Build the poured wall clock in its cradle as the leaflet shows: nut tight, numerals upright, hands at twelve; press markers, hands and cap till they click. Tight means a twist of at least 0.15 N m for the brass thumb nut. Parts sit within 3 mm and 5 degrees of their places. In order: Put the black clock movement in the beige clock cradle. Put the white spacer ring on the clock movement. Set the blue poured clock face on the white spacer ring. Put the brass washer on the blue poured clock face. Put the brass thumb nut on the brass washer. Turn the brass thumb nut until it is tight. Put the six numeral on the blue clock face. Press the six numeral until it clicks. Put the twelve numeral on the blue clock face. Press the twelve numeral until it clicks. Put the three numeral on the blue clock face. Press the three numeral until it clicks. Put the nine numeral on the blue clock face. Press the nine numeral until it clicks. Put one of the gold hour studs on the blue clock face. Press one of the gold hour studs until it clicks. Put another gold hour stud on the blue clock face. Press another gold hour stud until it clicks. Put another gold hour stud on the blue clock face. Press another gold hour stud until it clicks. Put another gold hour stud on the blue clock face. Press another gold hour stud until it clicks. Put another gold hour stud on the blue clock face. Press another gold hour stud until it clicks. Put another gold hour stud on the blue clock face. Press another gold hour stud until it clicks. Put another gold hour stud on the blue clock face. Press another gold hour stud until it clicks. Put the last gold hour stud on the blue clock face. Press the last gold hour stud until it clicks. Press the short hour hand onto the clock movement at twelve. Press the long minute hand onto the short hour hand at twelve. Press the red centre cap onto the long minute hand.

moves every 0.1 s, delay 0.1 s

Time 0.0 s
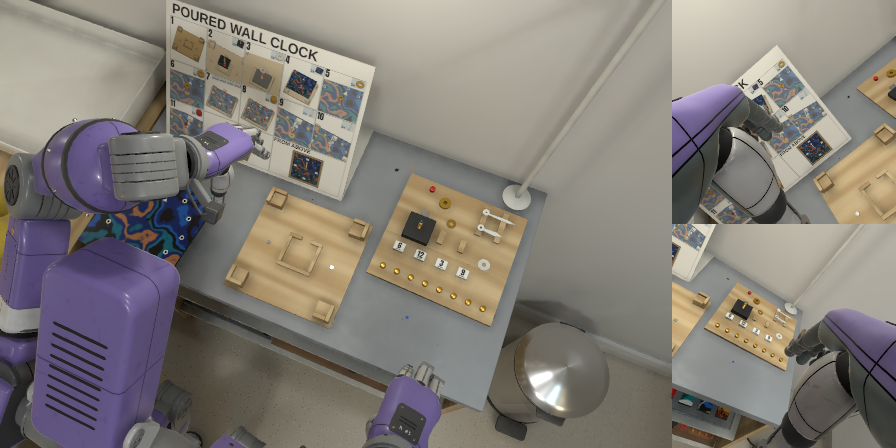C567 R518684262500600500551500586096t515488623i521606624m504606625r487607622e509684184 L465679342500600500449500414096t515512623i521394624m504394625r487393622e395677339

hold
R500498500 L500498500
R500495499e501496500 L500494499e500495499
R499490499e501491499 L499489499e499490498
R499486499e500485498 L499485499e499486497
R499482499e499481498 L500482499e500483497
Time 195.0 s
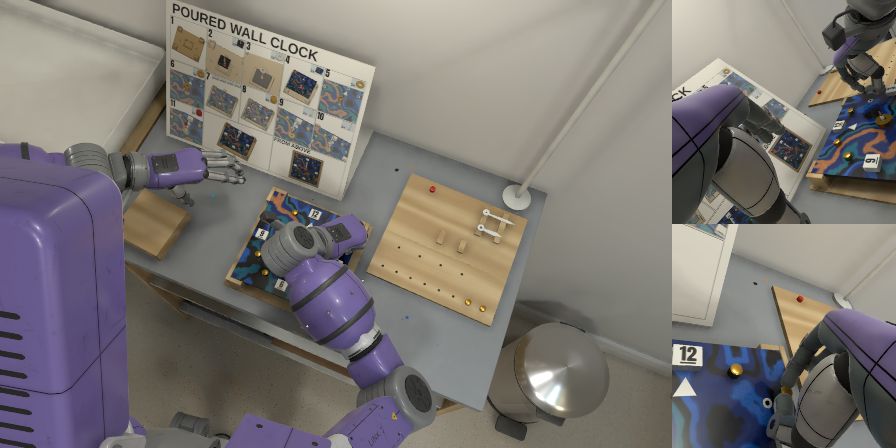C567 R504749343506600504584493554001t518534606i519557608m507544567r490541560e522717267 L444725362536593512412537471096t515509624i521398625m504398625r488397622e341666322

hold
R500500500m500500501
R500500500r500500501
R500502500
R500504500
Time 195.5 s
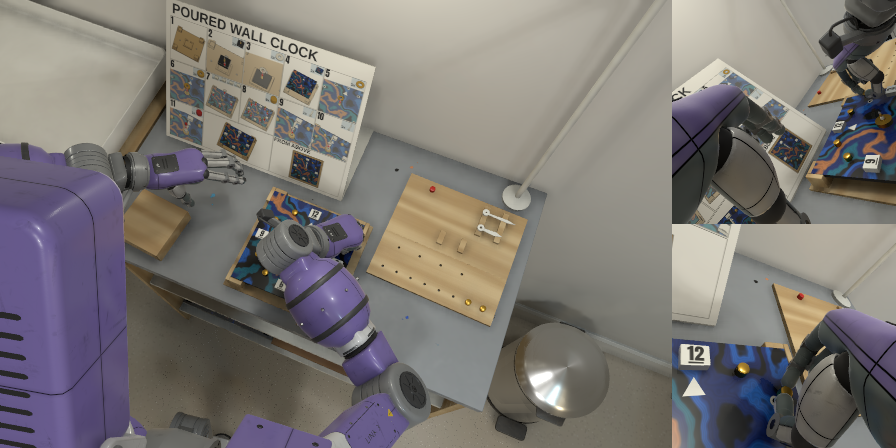C567 R503749344506600504585493553001t518534606i518557608m507544567r490541560e522717267 L444724362536593512412538471096t515509624i521398625m504398625r488397622e341666321

R500505500
R500505500
R500505500
R500505500
R500504500
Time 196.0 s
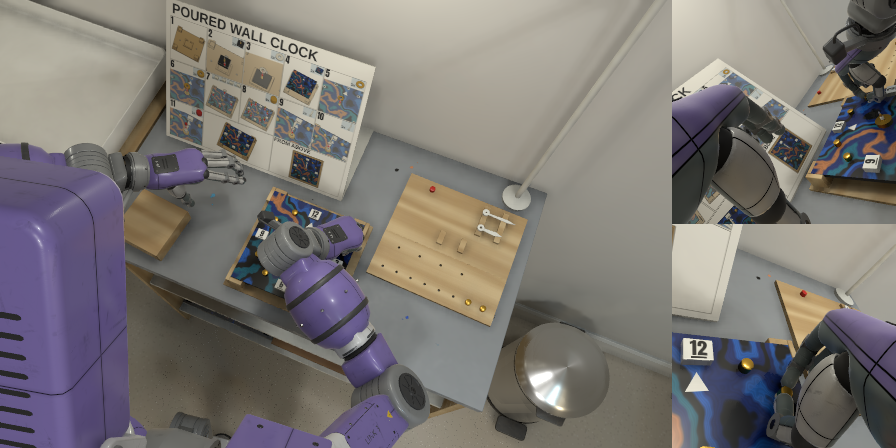C567 R503752344506600504584493553001t518534606i518557608m507544568r490541560e521718267 L444724362536593512412538471096t515509624i521398625m504398625r488397622e341666321

hold
hold
Rt499500500
Rt499500500i500499500
Rt500499500i500501500
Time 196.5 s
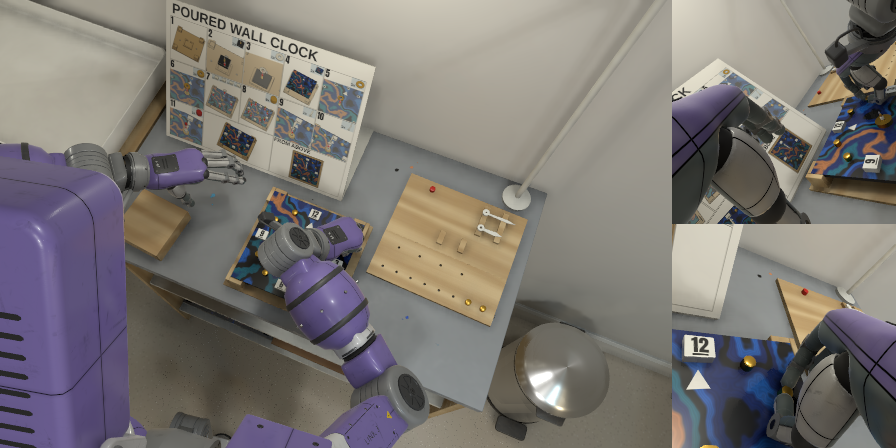C567 R503752344506600504584493553001t517534606i518557608m507544568r490541560e521718266 L444724362536593512412538471096t515509624i521398625m504398625r488397622e341666321

Ri500502500
Rt501498500i500502500
Rt500497500i499503500
Rt500494502i499506500m500500501r500500501
Rt500496500m500500504r500499503
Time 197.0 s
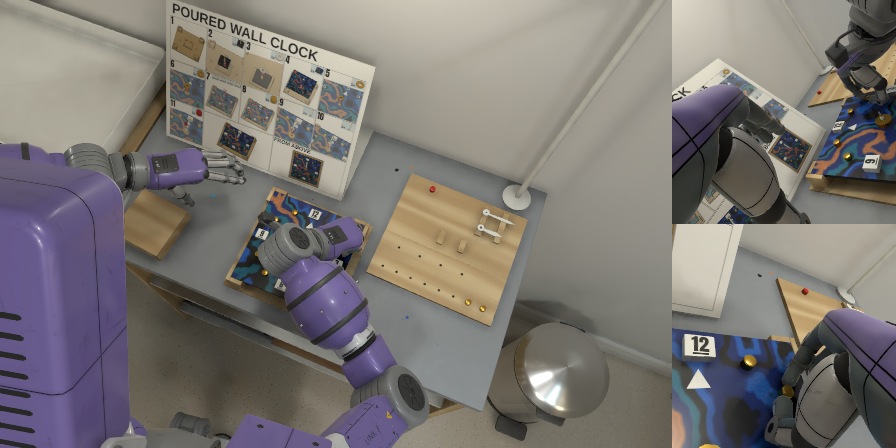C567 R503753344506600504584493553006t518531606i518560608m507544568r490541560e521718266 L444724362536593512412537471096t515509624i521398625m504398625r488397622e341666322

Rt500499500m500500505r500499504
Rr500499504
Rm500500503
R500499500
R500497500
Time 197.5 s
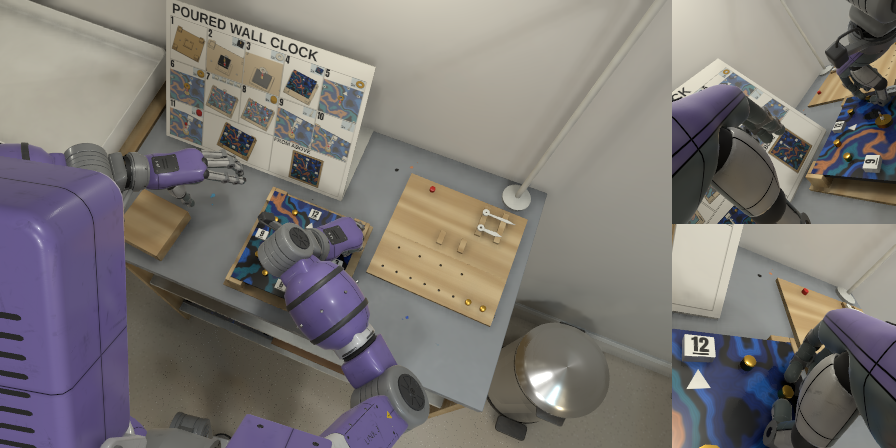C567 R503753344506600504584493553010t518529606i517565608m507544573r490540565e521718266 L444724362536593512412538471096t515509624i521398625m504398625r488397622e341666321

R500493500
R501490501
R507493504502500497500e505494503
R512498507504500494500
R510502505
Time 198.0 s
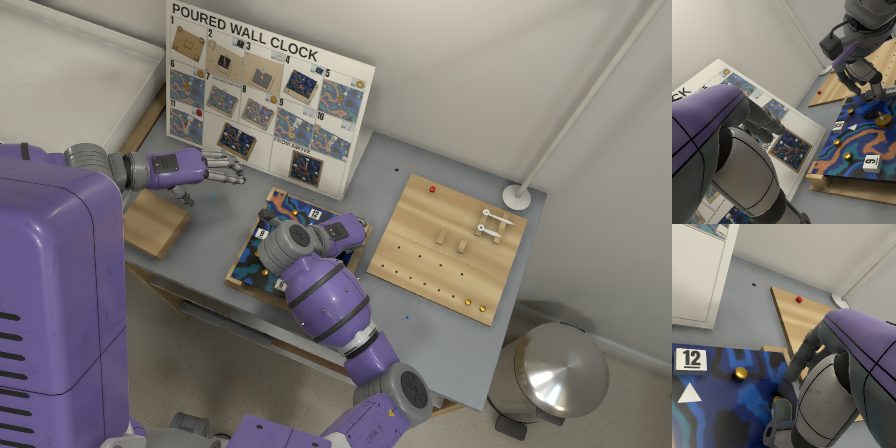C567 R505749345509599506584490553010t518529606i517565608m507544574r490540566e522716267 L444724362536593512412538471096t515509624i521398625m504398625r488397622e341666321

R504505502
R500507500
R500509499t500499501
R501512500
R501513500t501497503
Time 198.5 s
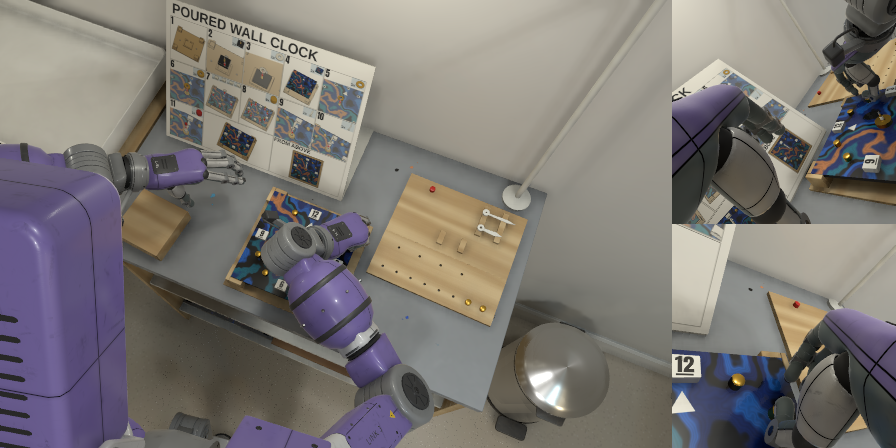C567 R506751346511599508584487553009t517531603i517565608m507544574r490540566e523716267 L444724361536593512412538471096t515509624i521398625m504398625r488397622e341666321

R502513500
hold
Rt502496506
Rt502495507
R503510500t503495507
R503504500t503494508
R502498500t503494508
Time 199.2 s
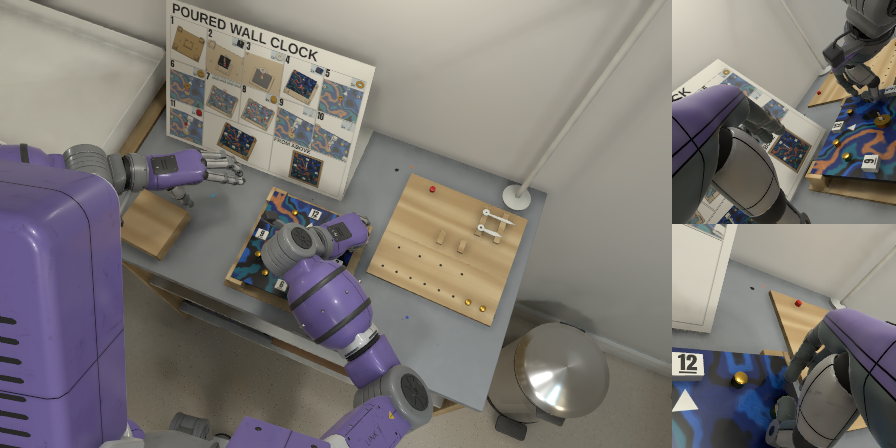C567 R506751346510599508584487553008t516531603i517565608m507544574r490540566e522716267 L444724361536593512412538471096t515509624i521398625m504398625r488397622e341666322

R501495500t502493508
R502494498500499499500t502494505
R512493493500493499500
R525494488499487500500t500500499e532487475
R532497485499484500500t498504496e538482467
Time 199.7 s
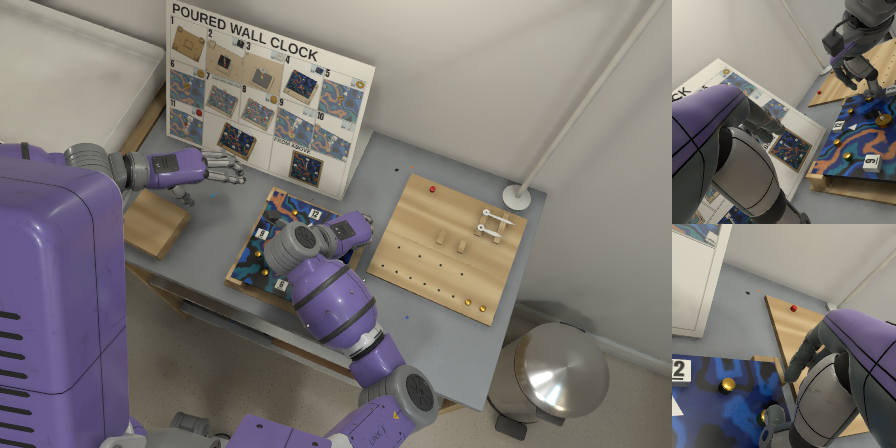C567 R509748345511599507581487556015t519524612i517565608m507544574r490540566e526715265 L444724362536593512412538471096t515509624i521398625m504398625r488397622e341666322

R533499484499482501500t498505495e537480463
R532500484499482501500e535477462
R532500484499482501500
R531500485499482501500
R531500484499483501500
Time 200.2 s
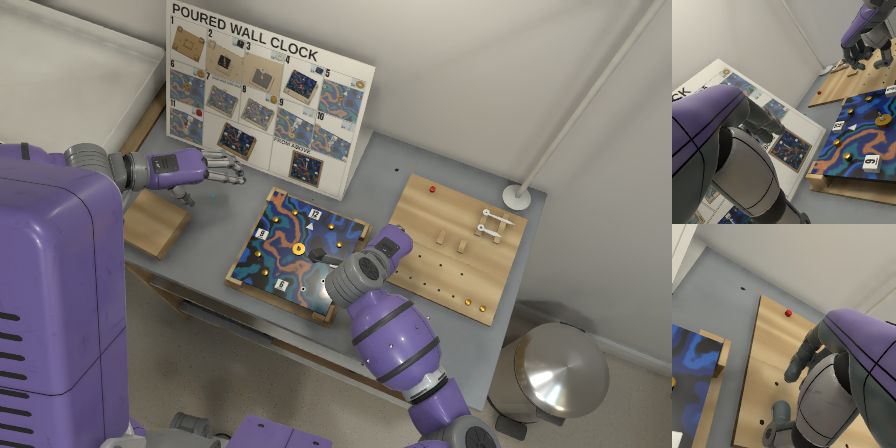C567 R526747336508599508559489580011t518528607i517565608m507544574r490540566e545703246 L444724362536593512412538471096t515509624i521398625m504398625r488397622e341666321

R532500484500483501500
R532500485500482501500
R533500484499482501500
R532500485499483501500
R531501485499483501500
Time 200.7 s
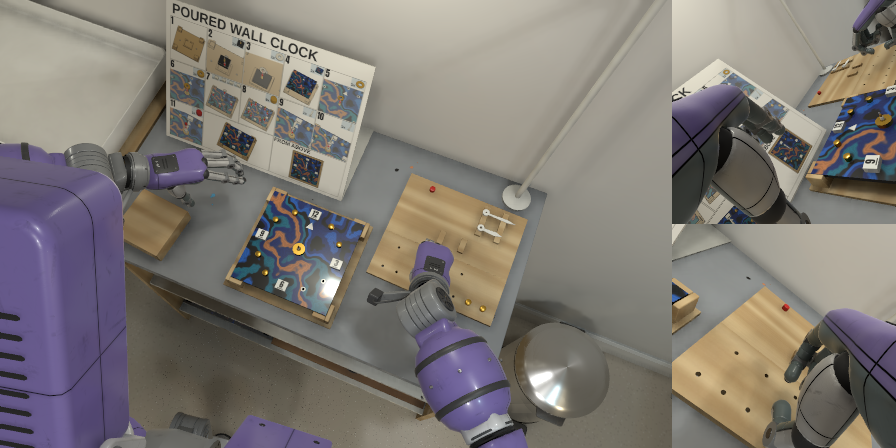C567 R543747328504600509529491595011t517529607i517565608m507544574r490540566e555685229 L444724362536593512412538471096t515509624i521398625m504398625r488397622e341666321

R532500484499482501500
R533500484499483501500
R531501486499484501500
R526508489500486500500
R519515491500489500500
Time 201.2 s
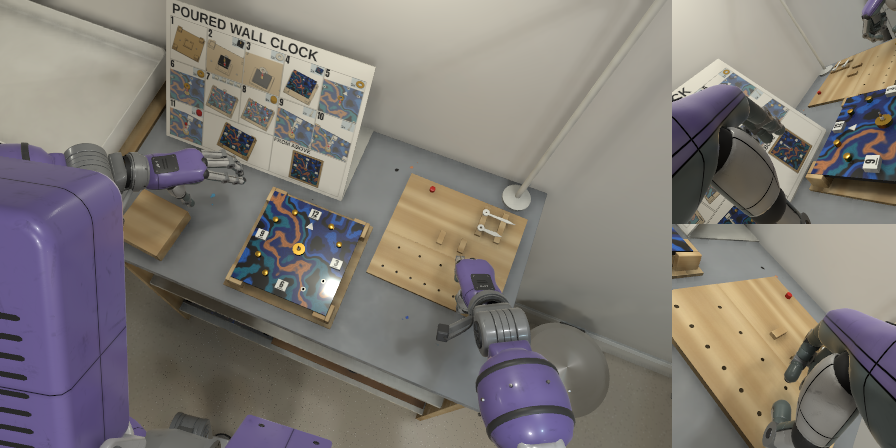C567 R560747319500600507498493600011t517529607i517565608m507544574r490540566e558673224 L444724362536593512412538471096t515509624i521398625m504398625r488397622e341666321

R510513495500493500500
hold
hold
hold
hold
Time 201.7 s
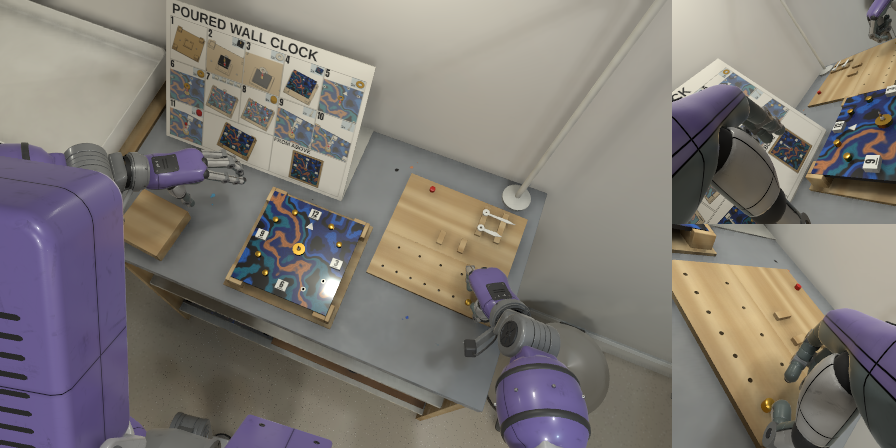C567 R566752317499600507488493599011t517529607i517565608m507544574r490540566e558675224 L444724362536593512412538471096t515509624i521398625m504398625r488397622e341666321

R500510499
R500519499
R500518499
R500510500
R500504500
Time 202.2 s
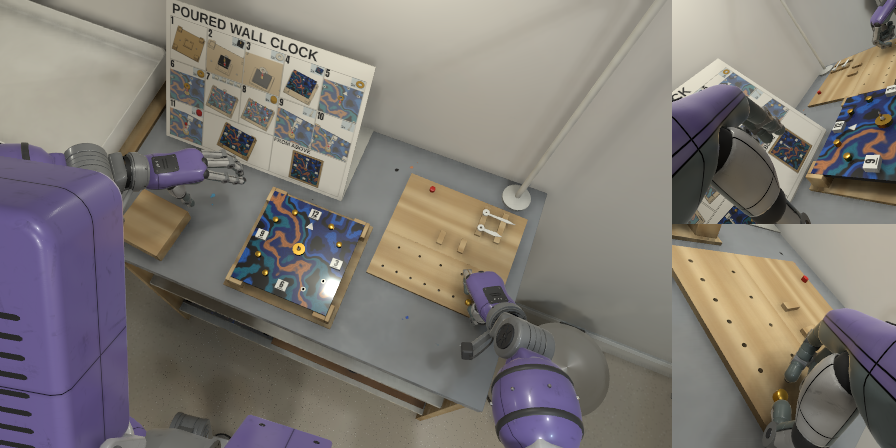C567 R565757317499600507487493599011t517529607i517565608m507544574r490540566e557678225 L444724362536593512412537471096t515509624i521398625m504398625r488397622e341666321

hold
hold
hold
Rt500503500i501494499
hold
hold
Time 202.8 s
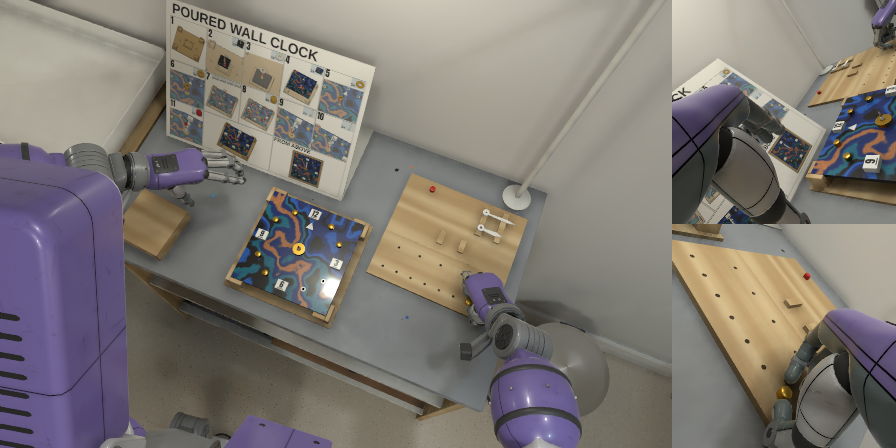C567 R565758317499600507487493599008t517530606i518562608m507544574r490540566e557679225 L444724362536593512412538471096t515509624i521398625m504398625r488397622e341666321

Rt500503500i500495500
hold
Rt500503500i500496500
Rt500499500i500499500
Rt501501499i501498499m500500499r500501499
R500499500m500500497r501500497
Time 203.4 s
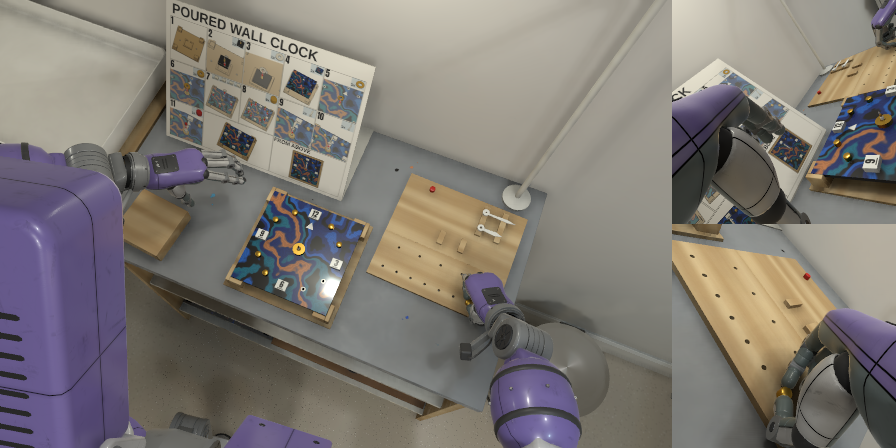C567 R565758317499600507488493599002t517533606i518557608m507544574r490540566e557679225 L444724362536593512412538471096t515509624i521398625m504398625r488397622e341666321

R500495500t501503499i501497498
R500490500i500497499m500500497r500500497
R501486500m500500497
R494480501m500500497r500501498
R483472502500498501500
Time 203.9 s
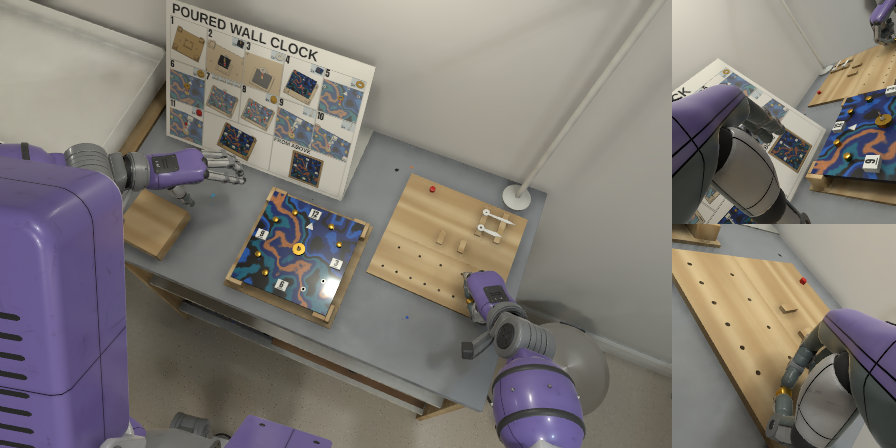C567 R566755317499600507488493599001t518534606i519556608m507544570r490540562e558676224 L444724362536593512412538471096t515509624i521398625m504398625r488397622e341666321

R469474504500497501500
R456487506500496500500
R448497507500494500500
R446500507500494500500
R445500507500494501500e499511511
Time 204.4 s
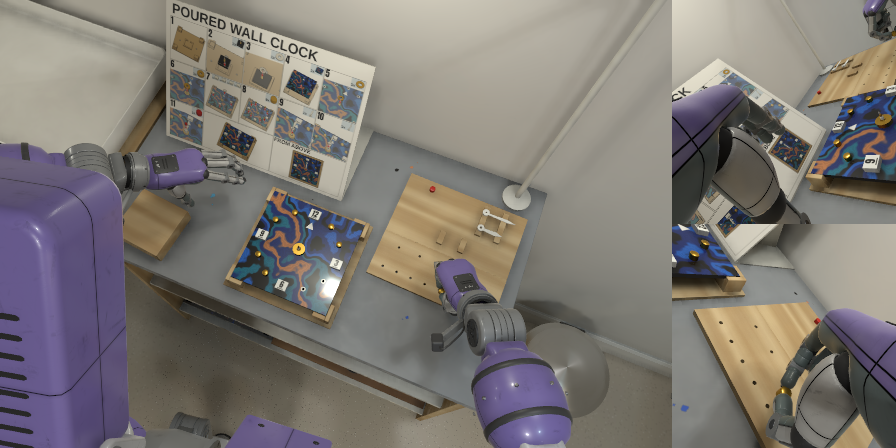C567 R547745319499600507481493598001t518534606i519556608m507544568r490541561e558673223 L444724362536593512412537471096t515509624i521398625m504398625r488397622e341666321

R446500507500494501500
R445500508500494500500
R446500507500494500500
R446500507500494500500t499501499
R446500507500494500500
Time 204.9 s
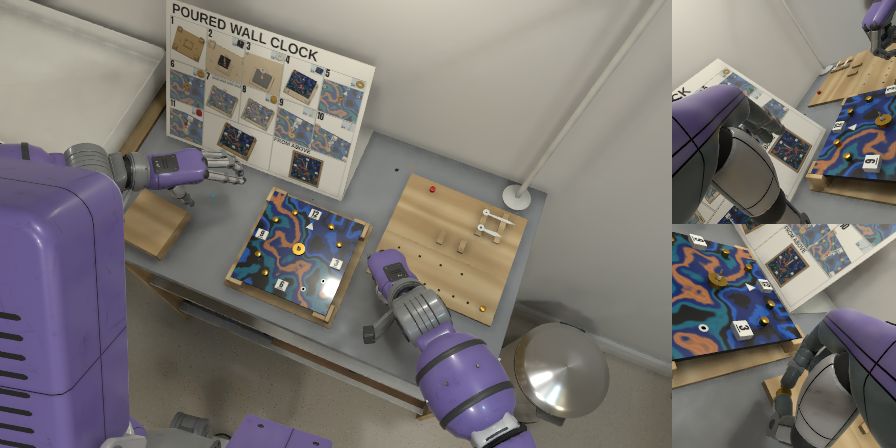C567 R518745323498600507470493595001t518534606i519556608m507544568r490541561e557682231 L444724362536593512412537471096t515509624i521398625m504398625r488397622e341666322

R453504506500495500500
R463511505500496501500
R477512503
R490507501500499500500
hold
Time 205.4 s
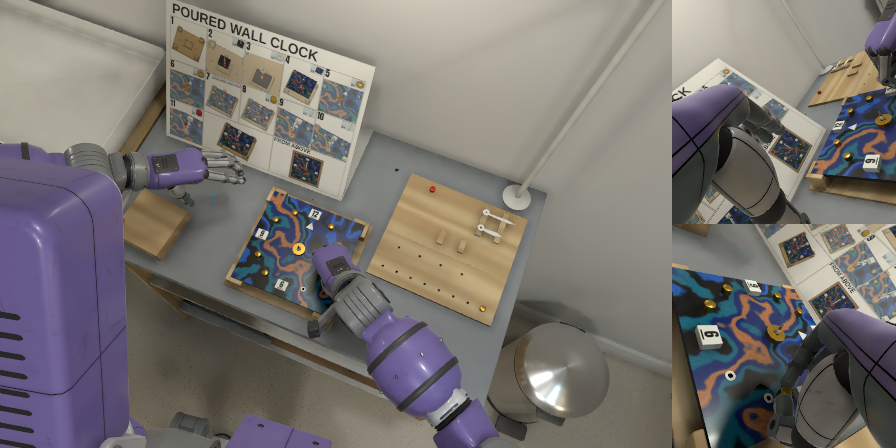C567 R495749326497600507463493593001t517534606i519556608m507544568r490541561e551696240 L444724362536593512412537471096t515509624i521398625m504398625r488397622e341666322

R500500500
hold
R500501500
R499502500
R499503500
R500504500
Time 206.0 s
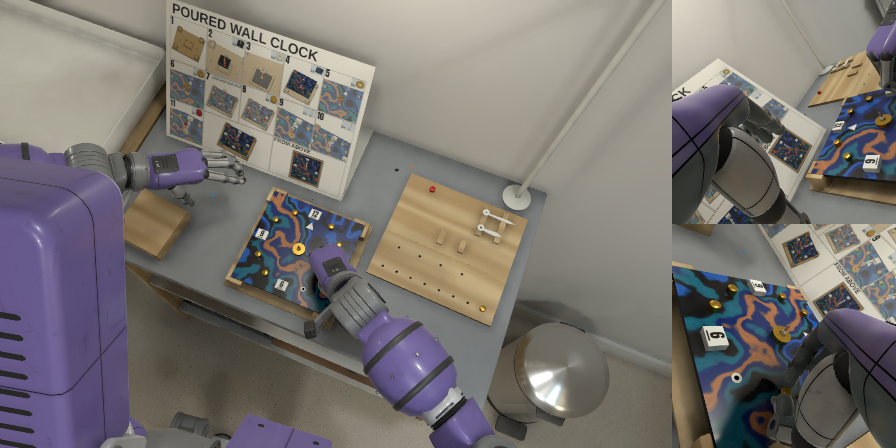C567 R495750326497600507463493593001t517534606i519556608m507544568r490541561e550697241 L444724362536593512412538471096t515509624i521398625m504398625r488397622e341666322

R500504500
R500504500
R500504500
R500504500
R500503500
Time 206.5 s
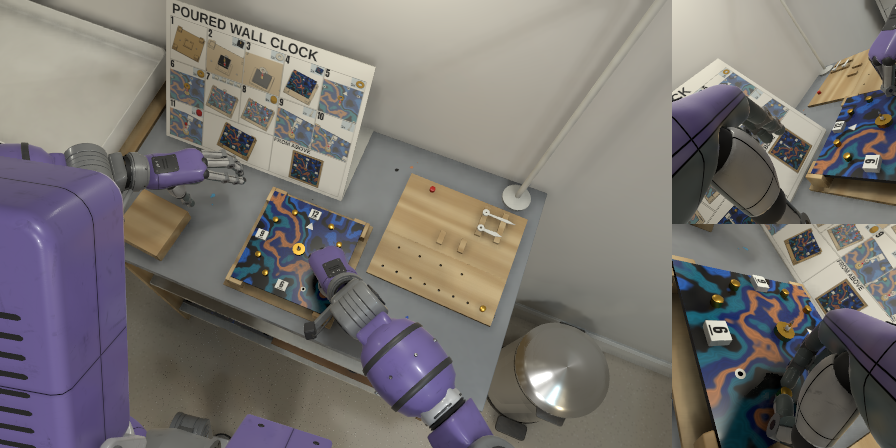C567 R495752326497600507463493592001t517534606i519556608m507544568r490541561e550698240 L444724362536593512412537471096t515509624i521398625m504398625r488397622e341666322

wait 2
Rt499500500i500498499
Rt500500501i500499500
R500500500t500499500i500501500
Rt500498500i500502500
Rt500497501i500503500
Rt500496501i499503500
Rt500496500i499507500m500500502r500500502
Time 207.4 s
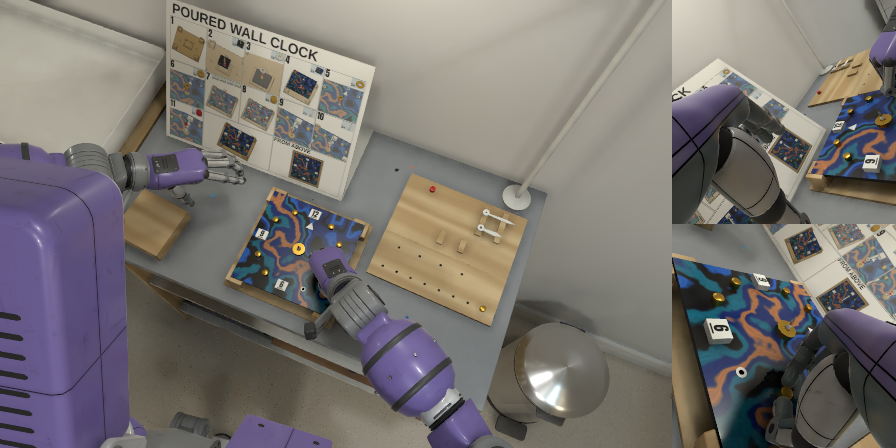C567 R495752326497600507463493593005t517531607i518559608m507544568r490541561e549698240 L444724362536593512412537471096t515509624i521398625m504398625r488397622e341666322

Rt500497500m500500504r500499504
Rt500499499m500500505r500499504
Rt500501500r500500503
R500499500r500500502
R500498500m499500501
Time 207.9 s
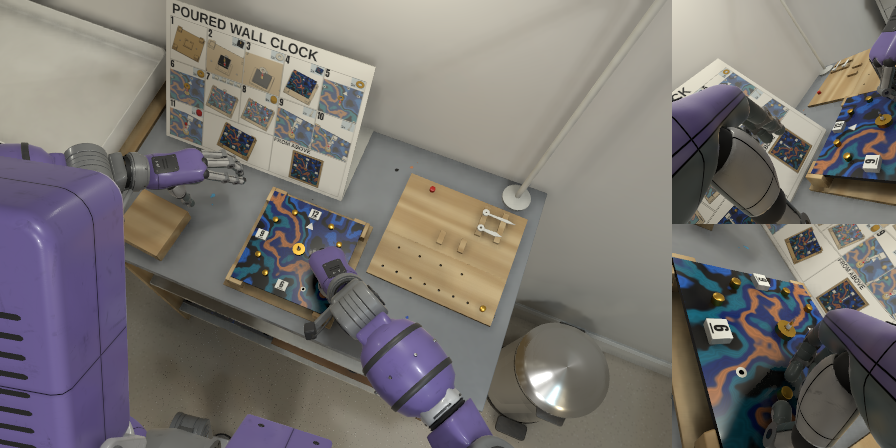C567 R495752326497600507463493593011t517528607i517565608m507544573r490540565e549698240 L444724362536593512412538471096t515509624i521398625m504398625r488397622e341666322

R500495500
R500492500m500500501
R499492504502500501500
R497495511505500502500
R496500512505500502500
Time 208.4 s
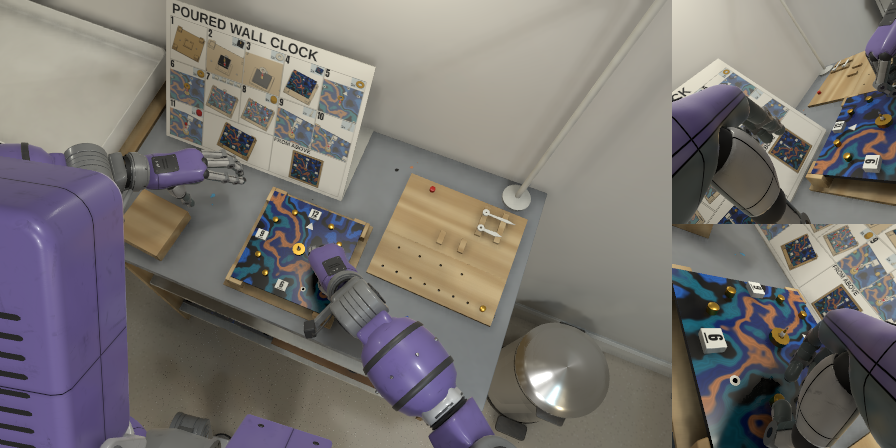C567 R494749328496600509463490592011t517529607i517566608m506544574r490540566e550697241 L444724362536593512412538471096t515509624i521398625m504398625r488397622e341666322

R498504507503500501500
R499506502
R500508500
R500511499
R500513500
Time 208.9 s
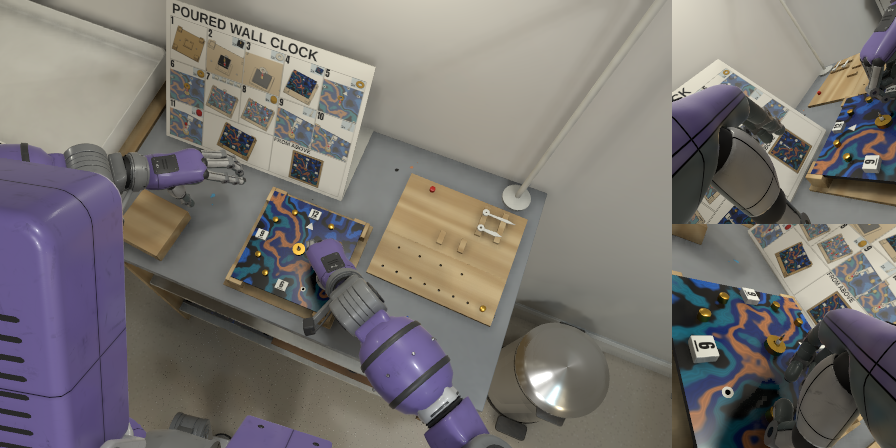C567 R493750330495599513463486592010t517530605i517566608m506544574r490540566e549699241 L444724361536593512412538471096t515509624i521398625m504398625r488397622e341666321

R500513500t501498503
Rt501498503
R500512501
Rt502496505
hold
R500507501t502495506
R499500501t501495507
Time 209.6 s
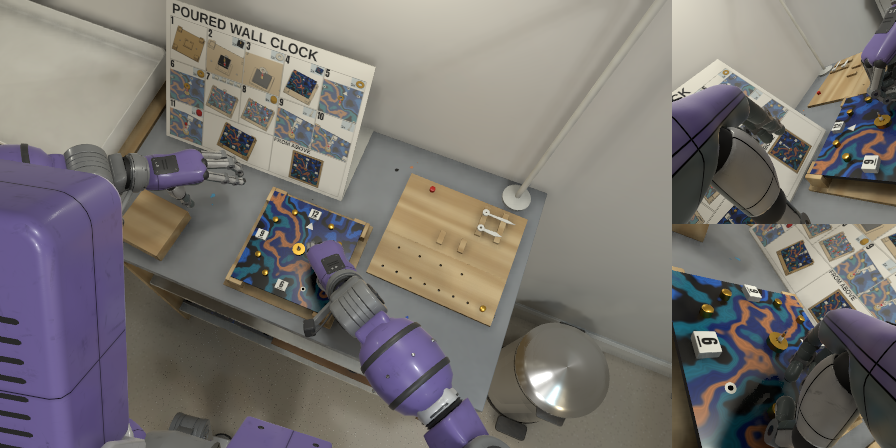C567 R493751330495599513463486592009t517531602i517566608m506544574r490540566e548699241 L444724361536593512412538471096t515509624i521398625m504398625r488397622e341666322

R499496501
R500494500t501495506
R507488498
R519481496500502500500t501500500
R532482493499503500500t499503497
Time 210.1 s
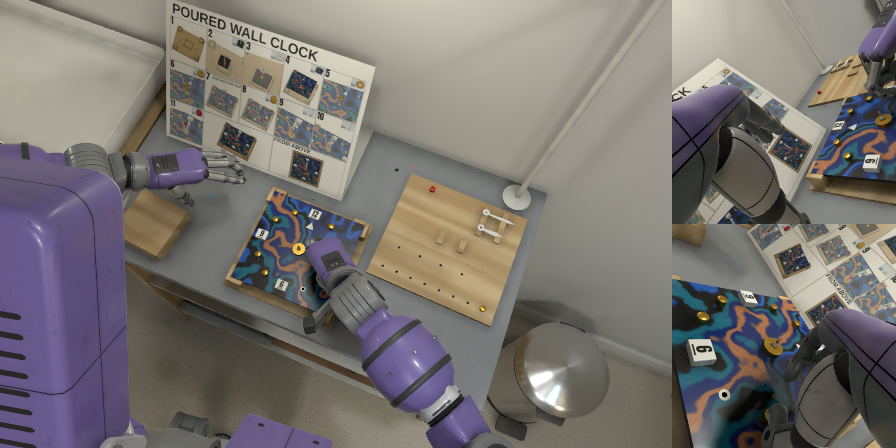C567 R494747330495599513463486592015t518525610i517566608m506544574r490540566e550697241 L444724362536593512412538471096t515509624i521398625m504398625r488397622e341666322

R541491491499504500500t499504496
R546498491499504500500e513469479
R548501490499505500500
R550501490499505500500
R549501490498505500500
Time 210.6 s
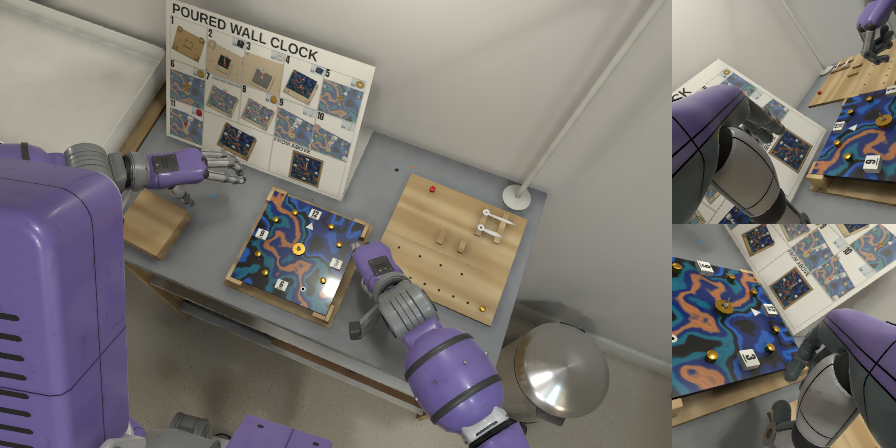C567 R516743325496599512470488595011t517529607i517566608m506544574r490540566e557682231 L444724362536593512412538471096t515509624i521398625m504398625r488397622e341666321

R548500490498504500500
R548500490499504499500
R550500490499505499500
R548501490499505500500
R548501490499505500500
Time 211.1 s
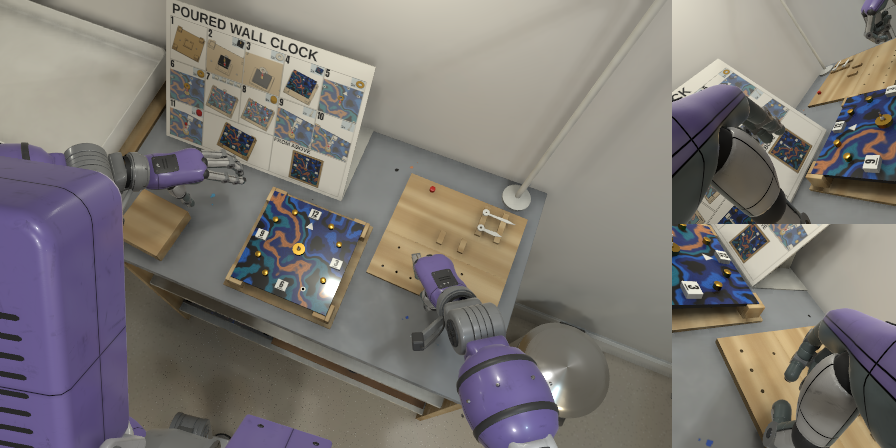C567 R543743320497600509478490597011t517529607i517566608m506544574r490540566e559671223 L444724362536593512412538471096t515509624i521398625m504398625r488397622e341666321

R548500490499504499500
R546504491498504499500
R540510492499503500500
R530517494499503500500
R516522496
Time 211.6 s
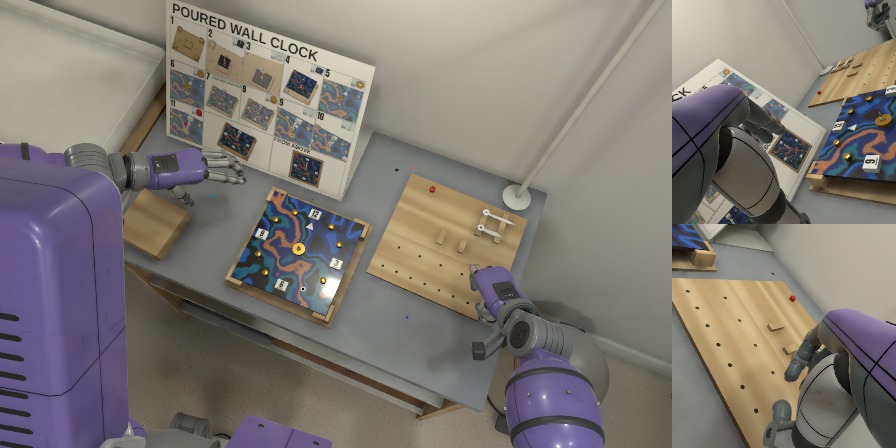C567 R568745315498600508486492599011t517529607i517566608m506544574r490540566e559670222 L444724362536593512412538471096t515509624i521398625m504398625r488397622e341666321

R505519498
R501509499
hold
R500500500
hold
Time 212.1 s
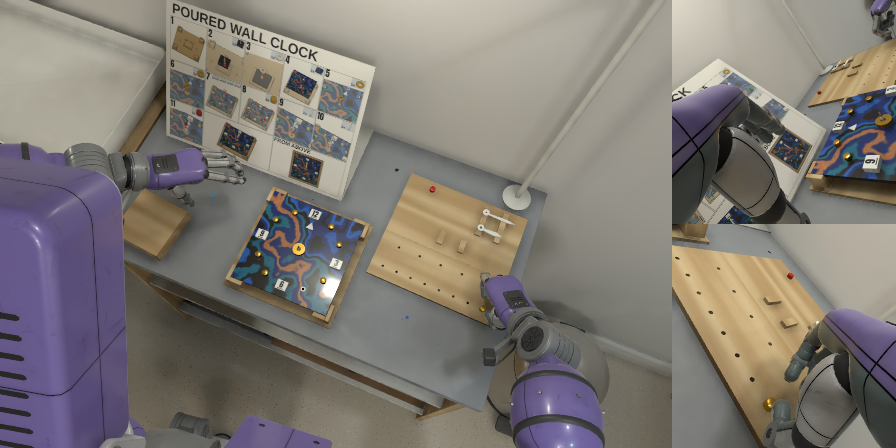C567 R572752313498600507487493599011t517529607i517566608m506544574r490540566e558674223 L444724362536593512412538471096t515509624i521398625m504398625r488397622e341666321

R500506501
R500515501500501499500
R500518500
R500513499
R499507500
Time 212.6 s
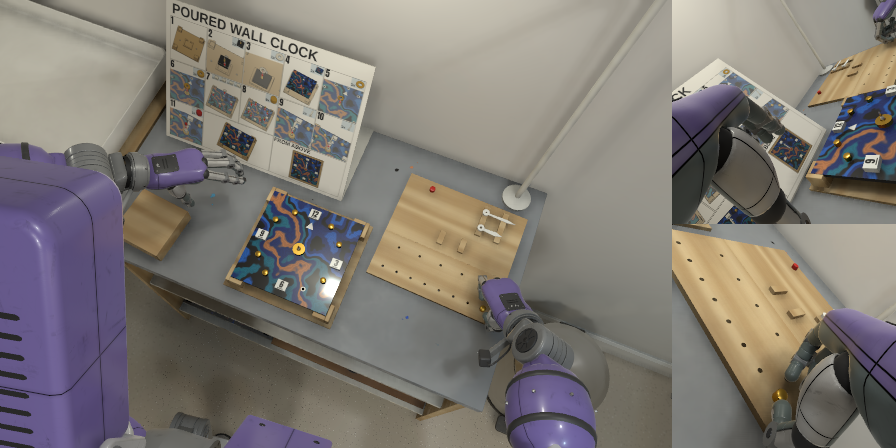C567 R572757314499600507488493599011t517529607i517566608m506544574r490540566e558677224 L444724362536593512412537471096t515509624i521398625m504398625r488397622e341666321

hold
hold
Rt500503500i500494499
hold
Rt500503500i501495500
Rt500503500i500495500
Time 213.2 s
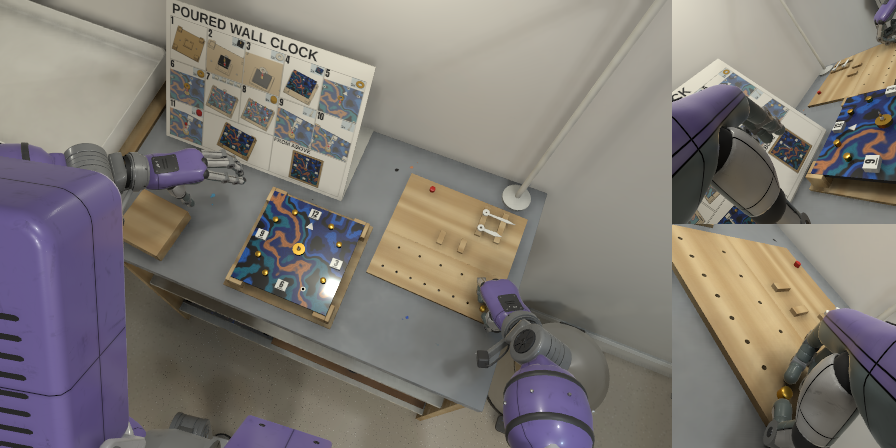C567 R572758314499600507488493599007t517530606i518561608m507544574r490540566e557678225 L444724362536593512412538471096t515509624i521398625m504398625r488397622e341666321

Rt500503500i500495500
Rt500503500i500495500
Rt500501500i500499500
Rt501501499i501498498m500500499r500500499
Rm500500497r500500497
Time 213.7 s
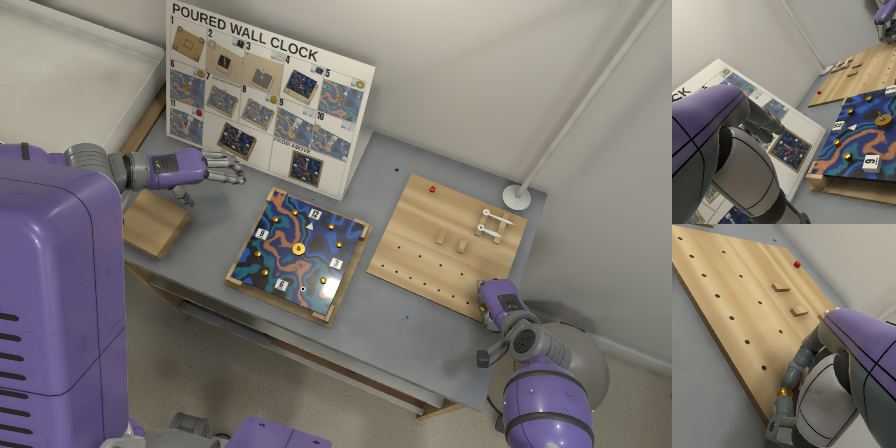C567 R572758314499600507488493599002t517533606i518557609m507544574r490540566e557678225 L444724362536593512412538471096t515509624i521398625m504398625r488397622e341666321

Rt501503499i501496498
R500498500m500500497r500500497
R500495500m500500497r500500497
R501490500m500500497
R500486500m500500497r500501498
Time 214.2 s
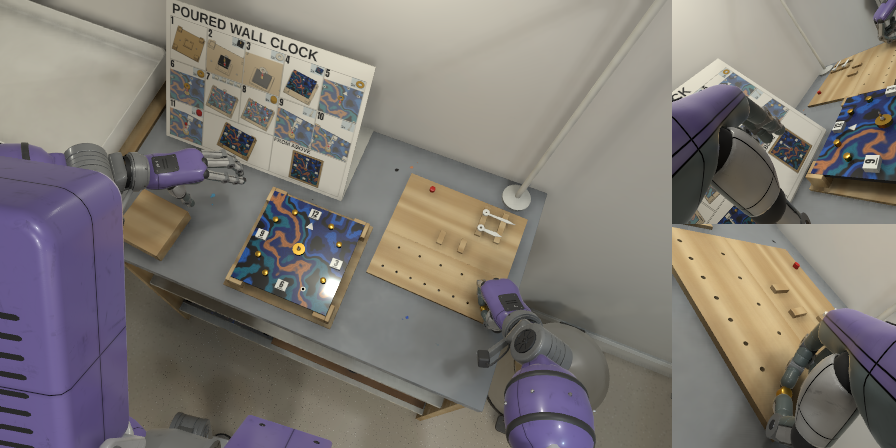C567 R572757314499600507488493599001t518534606i519556608m507544570r490540561e558677225 L444724362536593512412538471096t515509624i521398625m504398625r488397622e341666321

R495480501
R486473501500501500500
R473475503500503501500
R459486504500504501500
R451497505500504500500
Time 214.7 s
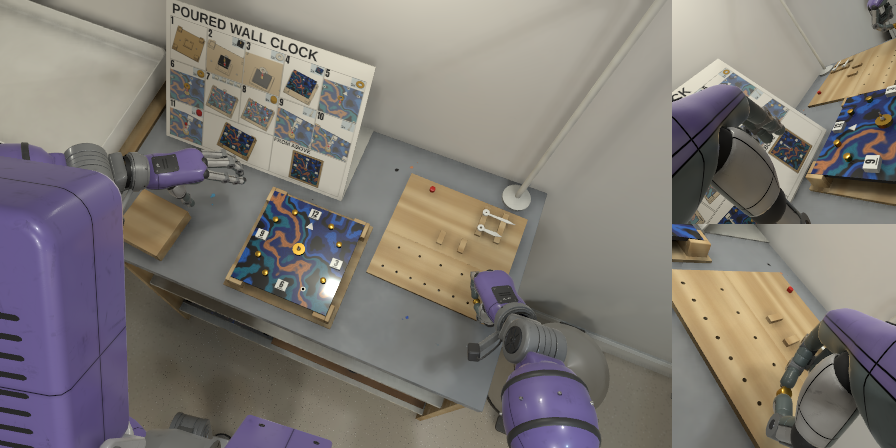C567 R564746314499600507491493599001t518534606i519556608m507544567r490541560e559669221 L444724362536593512412538471096t515509624i521398625m504398625r488397622e341666321

R450500505500504500500
R449500505500504501500
R450500505500504501500
R449500505500504500500e499516510
R450499505500505500500
